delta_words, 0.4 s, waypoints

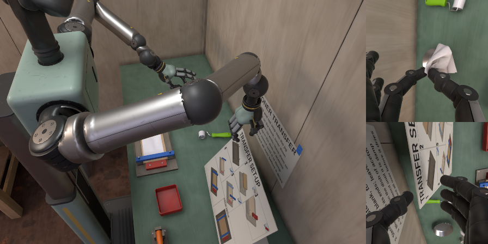R 212 773 631, 0 100 0, -100 0 -9, 41, tips 0 -30 145, 23 28 147, 0 28 147, -23 28 147. L -20 875 1030, 67 74 0, -73 67 -14, 0, tips 0 10 145, 23 -78 145, 0 -6 149, -23 -77 145. Base. Camera 1108, -2 74 67, 100 2 0

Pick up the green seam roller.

R left 1 away 1 close 1t500500500i500501500m500500500r500500500 L left 1 away 1 tipaway 0t500483491i500500500m500527485r500500500 B505604499
